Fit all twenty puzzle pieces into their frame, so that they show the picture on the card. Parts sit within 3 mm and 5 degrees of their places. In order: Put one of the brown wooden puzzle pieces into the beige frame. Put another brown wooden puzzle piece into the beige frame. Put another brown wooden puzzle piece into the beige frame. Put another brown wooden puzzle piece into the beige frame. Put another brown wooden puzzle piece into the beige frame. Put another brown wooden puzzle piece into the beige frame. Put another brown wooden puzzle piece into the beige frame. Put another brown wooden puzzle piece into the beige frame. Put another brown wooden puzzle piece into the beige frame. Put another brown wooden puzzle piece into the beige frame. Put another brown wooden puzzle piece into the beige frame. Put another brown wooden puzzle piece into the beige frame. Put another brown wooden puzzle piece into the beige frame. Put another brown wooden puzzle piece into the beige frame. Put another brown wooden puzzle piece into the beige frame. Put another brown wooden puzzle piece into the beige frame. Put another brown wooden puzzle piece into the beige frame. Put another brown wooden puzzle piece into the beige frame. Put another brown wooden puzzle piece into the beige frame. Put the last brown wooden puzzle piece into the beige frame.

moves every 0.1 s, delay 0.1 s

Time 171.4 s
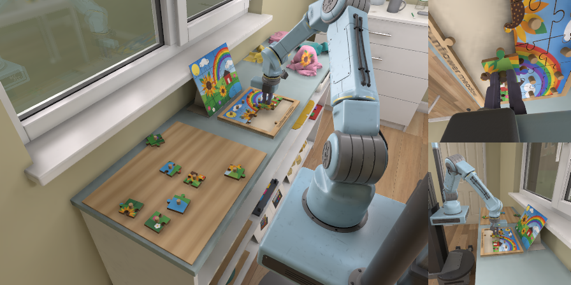C539 R557667511499600501416499554010e589560461

R500506500
R500503500
R500501500
hold
hold
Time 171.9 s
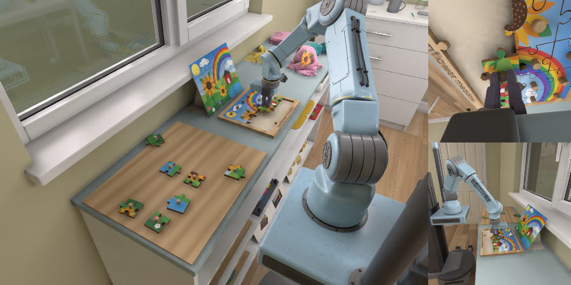C539 R556670512499600501416499554010e588561462

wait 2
R500501500
R500502500
R500503499
R501503499
R501504500
R500505500
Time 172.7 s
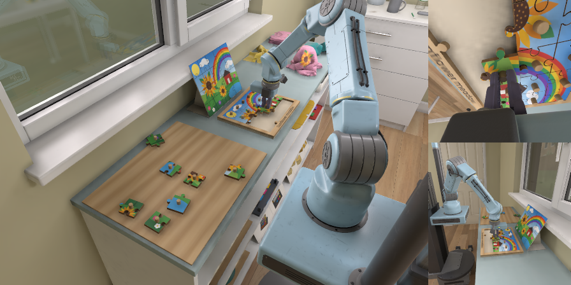C539 R556671511499600501416499554010e588562462

R500504500
R500503500
R500503500
R500502500
hold
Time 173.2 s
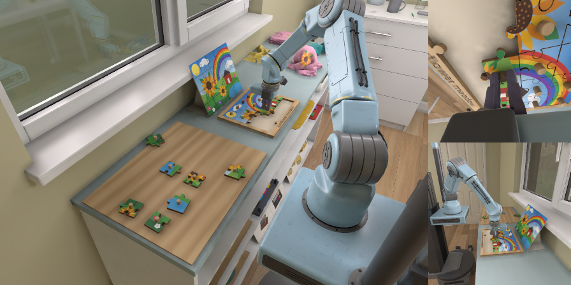C539 R556673511499600501416499554010e588563463

hold
R500500500500500500515
R500499500
R501498499
R501497499
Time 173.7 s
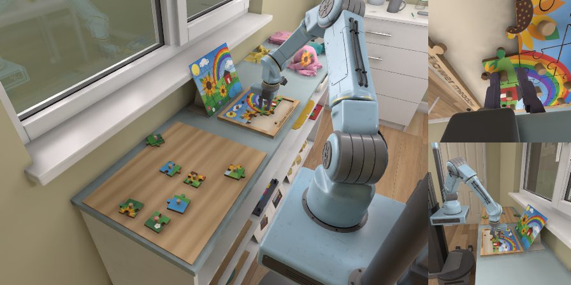C539 R557673511499600501416499554025e588563463

R501495500
R500492500
R499486498500501500500
R496481494500503500500
R490480486500508500500
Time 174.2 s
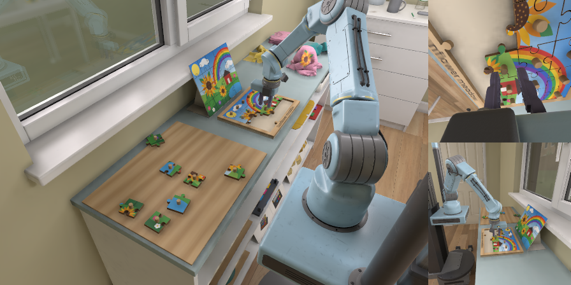C539 R557668511499600501417499555025e588560461

R483483477500514500500
R474489466500520500500
R468494458499525500500
R464497453499529500500
R464499450500530500500
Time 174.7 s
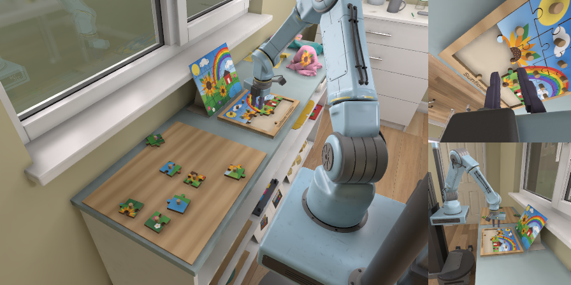C539 R544661493499600501441499581025e578549452

R463500449500530500500
R463500450500531500500
R463500450499531500500
R462500448499531500500
R462500449500531500500
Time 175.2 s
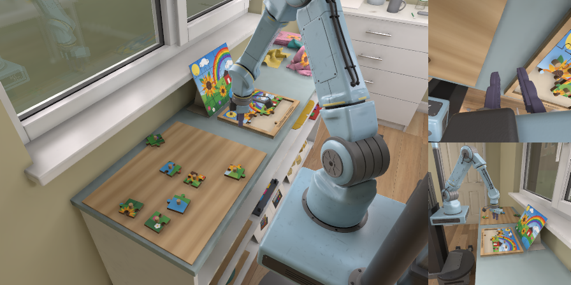C539 R523661466499600501496499600025e556540438

R462500449500531500500
R463500449499531500500
R463500449499531500500
R463500449499530500500
R463500450500529500500
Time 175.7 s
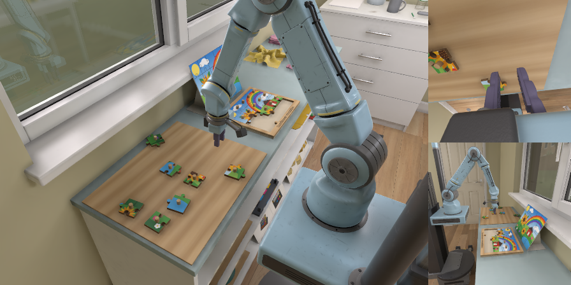C539 R503661438500600500552500585025e535537419

R465502453500529500500
R468504457500526500500
R476507467499520500500
R484509477499513500500
R491510489500507500500
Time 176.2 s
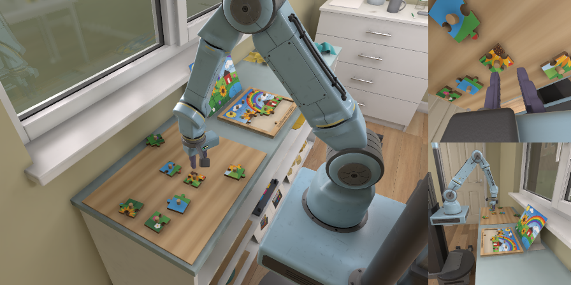C539 R487663415500600500585500553025e520539399

R496510496500503500500
R499508499
R500505500
R501503500
hold
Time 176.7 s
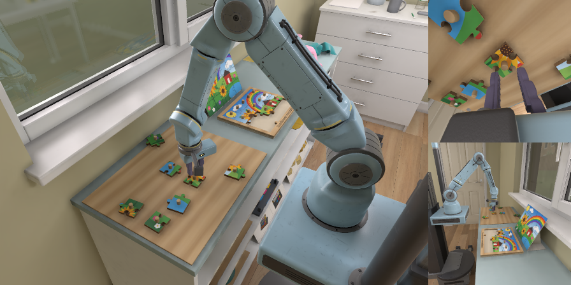C539 R485668413500600500587500549025e515542397

hold
hold
R500502500
R500504500
R499506500
R499508500
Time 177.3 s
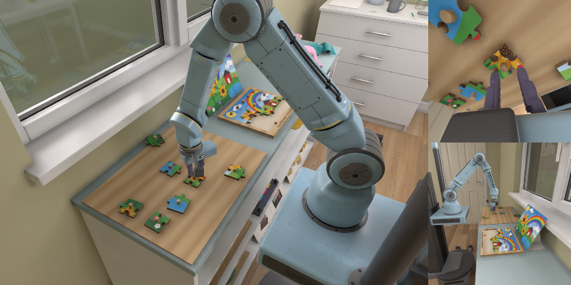C539 R485669413500600500587500549025e515543398

R500510500
R500510500
R500507500
R500504500500500500482
R501502500
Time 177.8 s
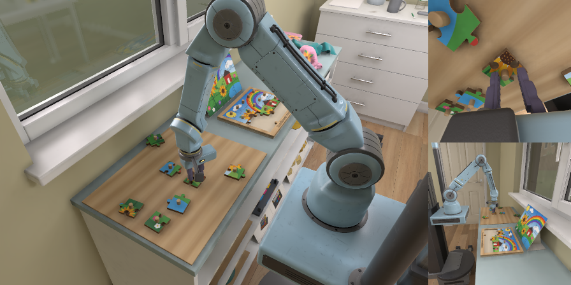C539 R485673414500600500587500549025e512546399

R502500501
hold
R500499500
R500496500500500500496
R500493500
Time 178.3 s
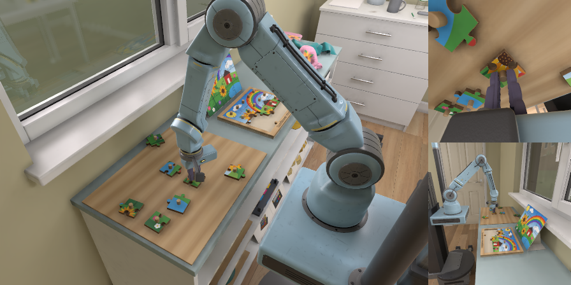C539 R485673414500600500587500549011e512546400

R500492500
R500492500
R500495500
hold
hold
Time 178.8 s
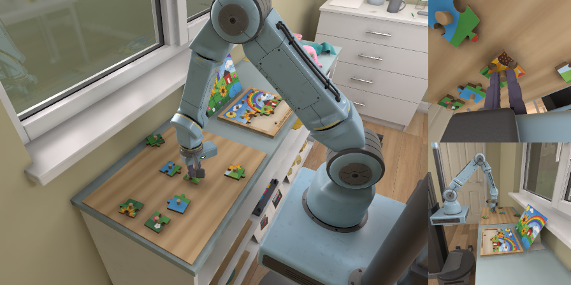C539 R485670414500600500587500549010e514544398

hold
R500496501
R502492503500498500500
R507488509500495500500
R513485517500491500500
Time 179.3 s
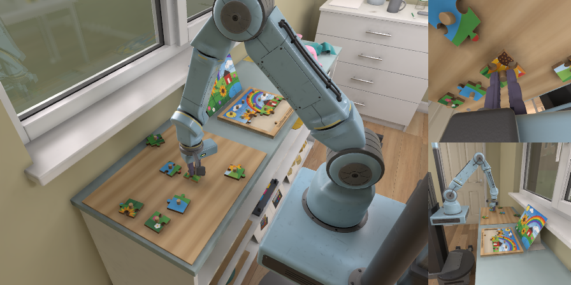C539 R486668415500600500586500551010e515543398

R521484529500486500500
R528487538500481500500
R533493546500478500500
R536497549500476500500
R537499550500475500500
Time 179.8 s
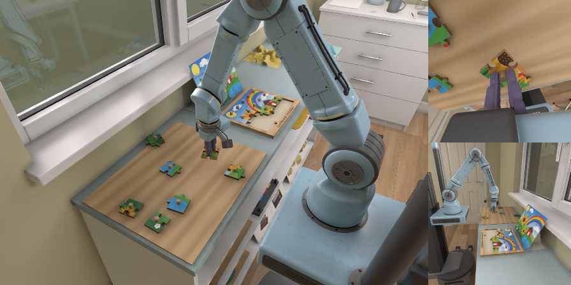C539 R500661434500600500565500576010e529537411

R537500550500475500500e535502540
R537500550501475500500e537504539
R537500550501475500500e537505535
R537500549500475500500e537507532
R536500550500474500500
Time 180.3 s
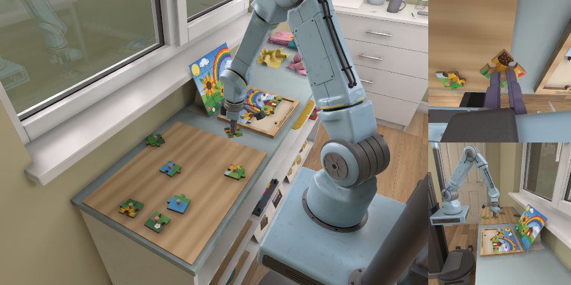C539 R520661461500600500522500598010e548538432

R537500551500474500500
R537500550500475500500
R536500548501476500500
R534501545501477500500
R529503539500480500500
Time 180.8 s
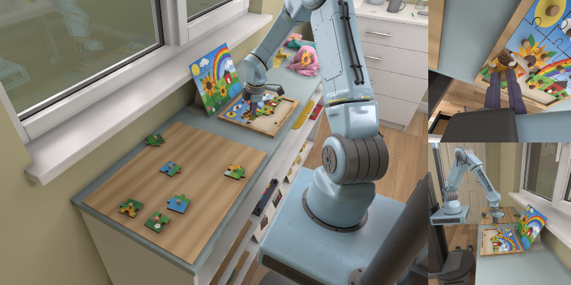C539 R541661488500600501474499597010e569545447

R522506530500485500500
R513509518500491500500
R506512509500495500500
R502514503
R500513501
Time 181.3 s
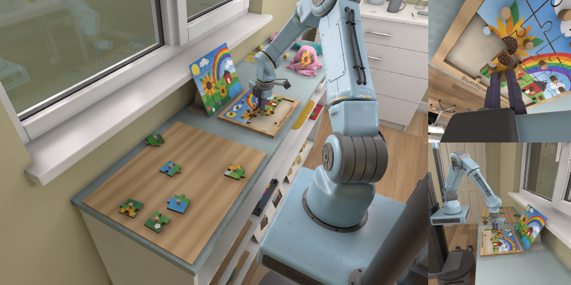C539 R549666500500600500455500589010e579552455

R500509500
R500506500
hold
hold
hold
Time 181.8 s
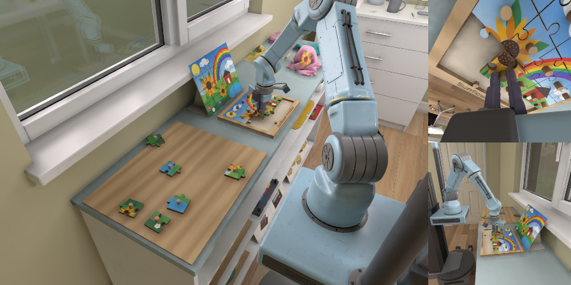C539 R549670500500600500455500589010e578555458

hold
R500501500
R501502499
R501504499
R500504500
R499504500
R500504500
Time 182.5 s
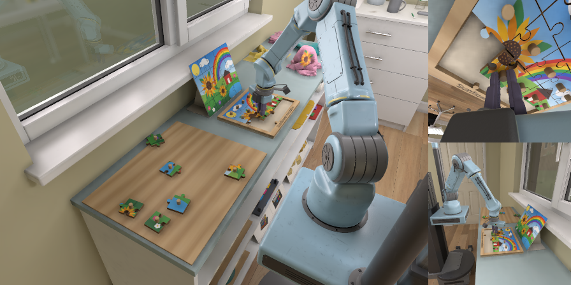C539 R549671500500600500455500589010e578556458

R500504500
R500504500
hold
R500501500
hold
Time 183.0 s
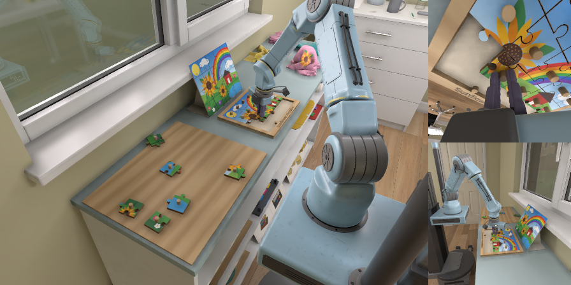C539 R549673500500600500455500589010e578557459

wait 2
R500499500500500500514
R500498500
R501498499
R501498499
R500495499
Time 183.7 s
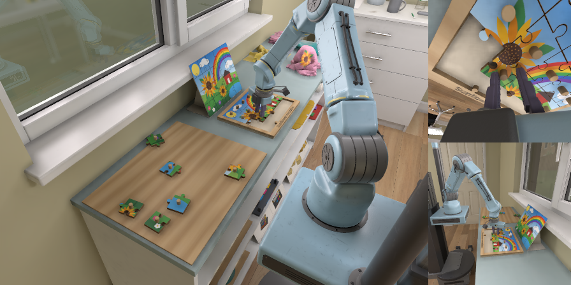C539 R549673500500600500455500589025e578557459

R500492499
R499486498
R498482495500502500500
R495481486500505500500
R490483476500509500500
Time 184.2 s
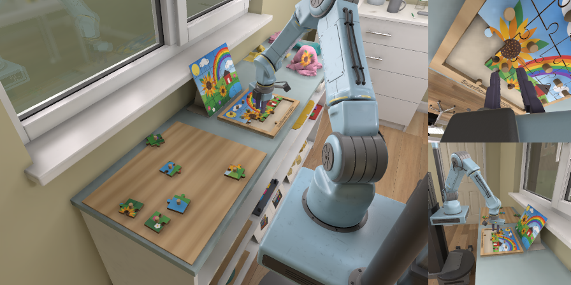C539 R549667498500600500456500590025e578552455

R485488464500513500500
R482494455500516500500
R480498450500518500500
R479500448499519500500
R478501447499519500500
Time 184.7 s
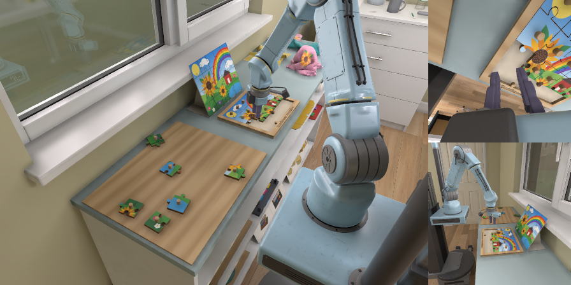C539 R541661478500600501480499598025e569541443

R478500447500519500500
R478500447500519500500
R479500447500520500500
R479500447499520500500
R479500447499519500500
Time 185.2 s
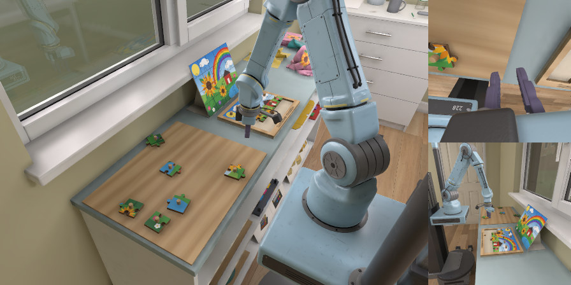C539 R529661449500600501518499598025e551534428

R480502450500518500500
R481503455500516500500
R486506466499512500500
R491510477499508500500
R495511488500505500500
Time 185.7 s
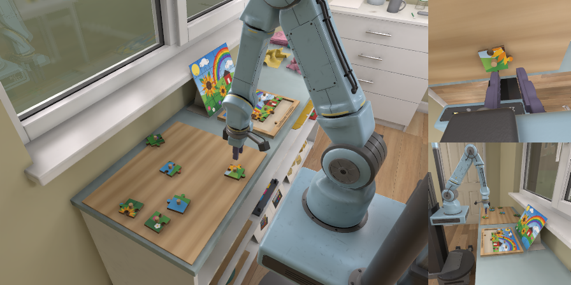C539 R519663424500600500547500588025e537533412

R498510495
R500508499
R500505500
R500503500
R500501500
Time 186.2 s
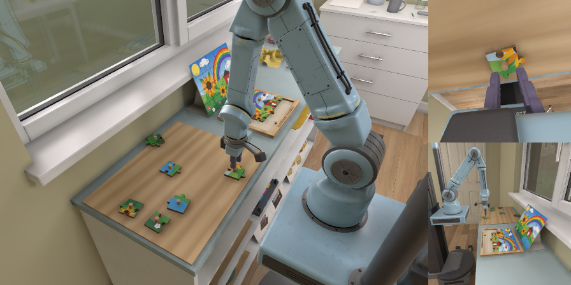C539 R518667421500600501551500586025e531536412

hold
hold
R500502500
R500504500
R500506500
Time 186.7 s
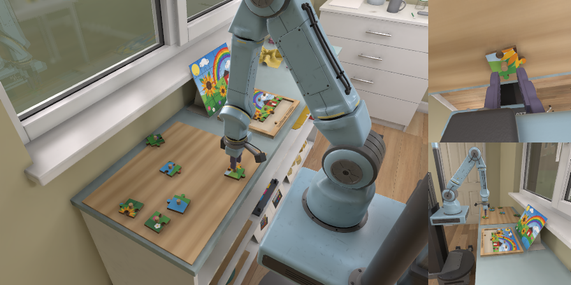C539 R518668421500600500551500586025e530537412

R500508500
R500509500
R500509500
R500507500
R500505501500500500483
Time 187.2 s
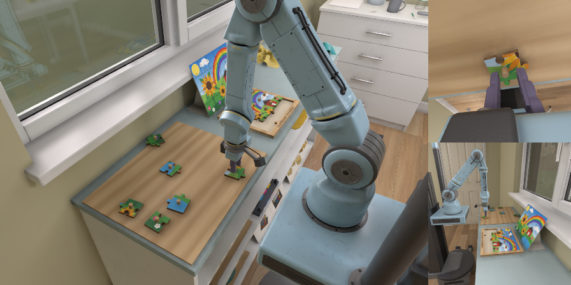C539 R518672421500600500551500586025e527540415

hold
R501500502
hold
R501498501
R500496500
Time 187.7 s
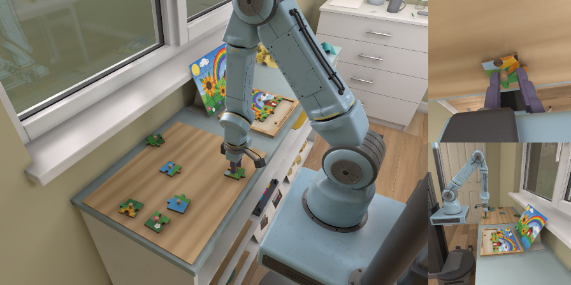C539 R518673421500600500551500586023e526541416

R500493499
R500492500
R500493500
R500496500500500500496
hold
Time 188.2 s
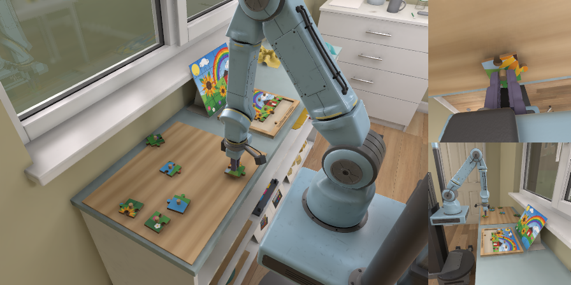C539 R518670421500600500551500586010e529538414

hold
R500500500500500500504
hold
hold
R500496501
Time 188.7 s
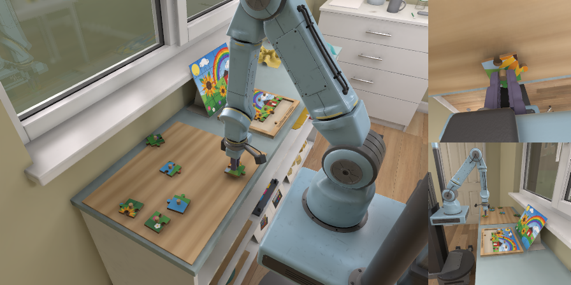C539 R518670421500600500551500586010e529538414

R501492503
R504488510
R506484518499501500500
R510485530
R513488541500502500500
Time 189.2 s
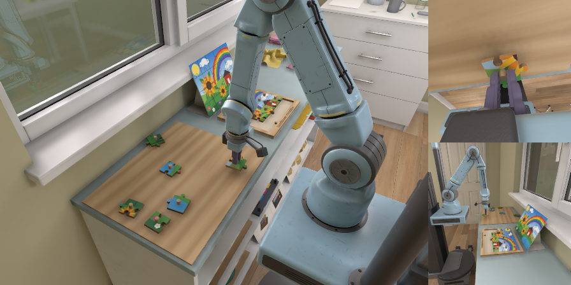C539 R519665425500600500551500586010e536534414

R516493547500502500500
R518497551500502500500
R518499553500502500500
R517500553500502500500
R518500553501502500500
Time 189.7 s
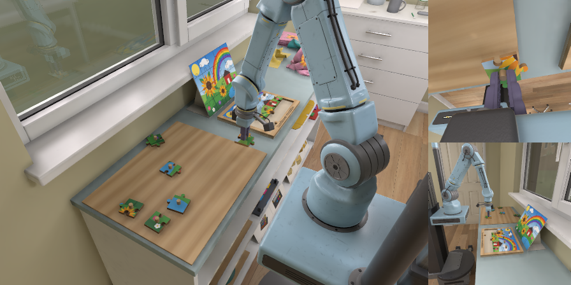C539 R528661451500600499554501584010e550535428

R518500553500502500500
R517500550500502500500
R517501549500502500500
R514503541501502500500
R510505531
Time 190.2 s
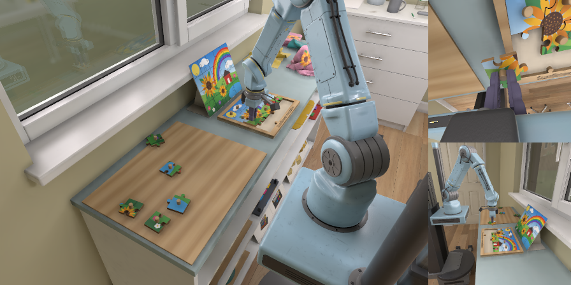C539 R538661480499600499557501582010e560542442

R506508518500501500500
R503512509
R501513504
R500512501
R500508500
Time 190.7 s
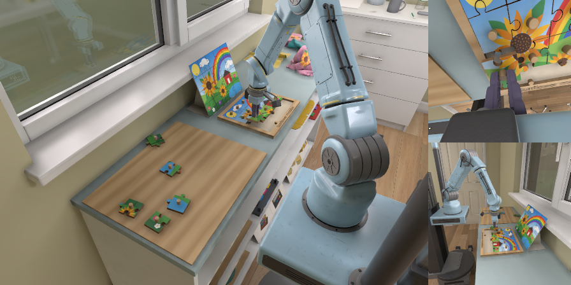C539 R541666489499600499559501581010e562548449

R500506499
hold
hold
hold
R500500500
R500501500
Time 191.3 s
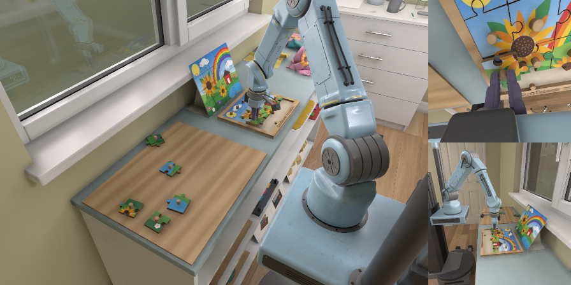C539 R541669489499600499559501581010e561549450

R501502499
R501503499
R500504500
R499504500
R500504500
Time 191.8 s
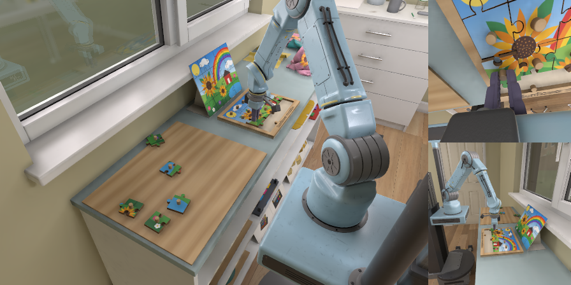C539 R541671489499600499559501581010e561550451

R500504500
R500504500
hold
R500501499
hold
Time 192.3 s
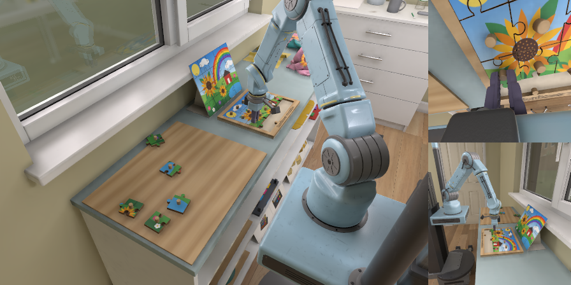C539 R541672489499600499559501581011e560551452

hold
R499499500500500500514
hold
R499498499
R500498499
R500495499
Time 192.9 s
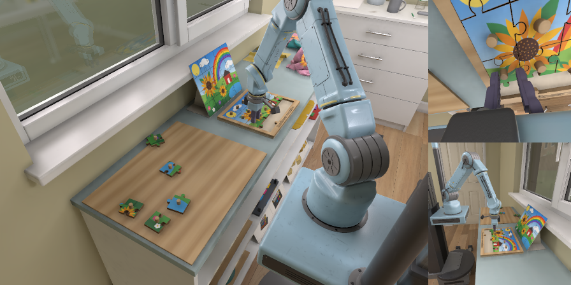C539 R541672489499600499559501581025e560551451

R499492500
R498486498
R497482495
R492482486500502500500
R484484477500504500500
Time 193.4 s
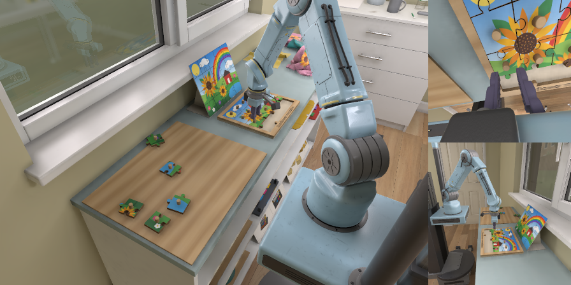C539 R540666487499600499559501581025e561547448

R476489466500506500500
R471495457500507500500
R468498451500508500500
R466499449500508500500
R466500449500508500500
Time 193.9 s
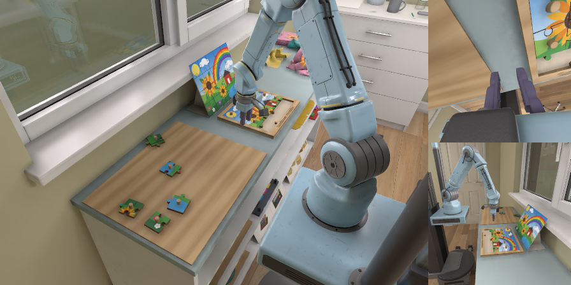C539 R527661468499600500568501574025e550539434

R466501448499508499500
R465500447499508500500
R466500449500509500500
R466500449500509500500
R466500448500508500500
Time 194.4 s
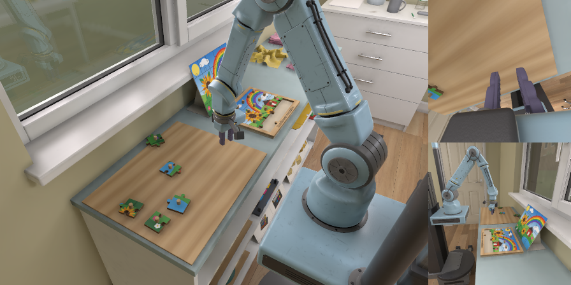C539 R508661439499600500579500562025e534536417

R466500448500508500500
R466500449500508500500
R466501449500508500500
R466501449500508500500
R468501452500508500500
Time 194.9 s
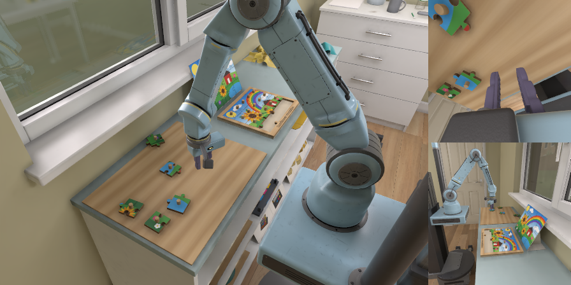C539 R489661411500600501588500548025e521537395

R471503456499507500500
R478507466499505500500
R485509478500503500500
R493510489500502500500
R497510496
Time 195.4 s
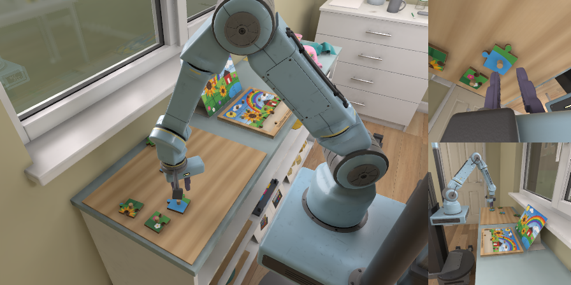C539 R475664390500600500593500538025e513542378

R499508499
R500505500
hold
hold
R500500500
